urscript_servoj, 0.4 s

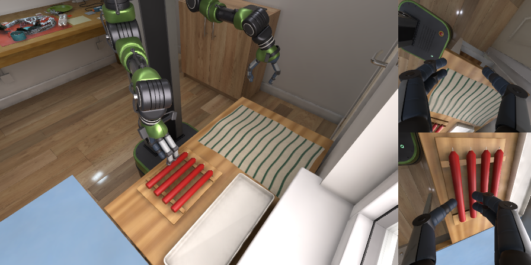R joints 22 -12 106 -8 -111 -26, 375 -333 76, 36 2 -93, 93 4 36, 28, tips 0 -23 146, 12 22 146, -12 22 146. L joints -10 -24 119 -25 -64 -139, 369 214 113, 0 0 -100, 89 45 0, 66, tips 0 42 145, 12 -40 146, -12 -40 146. Torso joints 718. Base. Camera 733 -570 626, -47 51 -72, 72 69 2
servoj([0.3819, -0.2095, 1.8465, -0.1461, -1.9394, -0.4580]) # right
rq_move(199) # right
set_thumb([0.000, -0.023, 0.146]) # right
set_index([0.012, 0.022, 0.146]) # right
set_middle([-0.012, 0.022, 0.146]) # right
servoj([-0.1708, -0.4108, 2.0783, -0.4399, -1.1173, -2.4235]) # left
rq_move(122) # left
set_thumb([0.000, 0.042, 0.145]) # left
set_index([0.012, -0.040, 0.146]) # left
set_middle([-0.012, -0.040, 0.146]) # left
set_torso([0.718])
set_base([0.000, 0.000, 0.0000])

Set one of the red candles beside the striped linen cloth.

servoj([0.3594, -0.1299, 1.6419, -0.1845, -1.9218, -0.4314]) # right
rq_move(201) # right
set_thumb([0.000, -0.021, 0.145]) # right
set_index([0.012, 0.020, 0.146]) # right
set_middle([-0.012, 0.020, 0.146]) # right
servoj([-0.1693, -0.4103, 2.0772, -0.4389, -1.1178, -2.4253]) # left
rq_move(121) # left
set_thumb([0.000, 0.043, 0.145]) # left
set_index([0.012, -0.041, 0.146]) # left
set_middle([-0.012, -0.041, 0.146]) # left
set_base([0.000, 0.000, 0.0001])
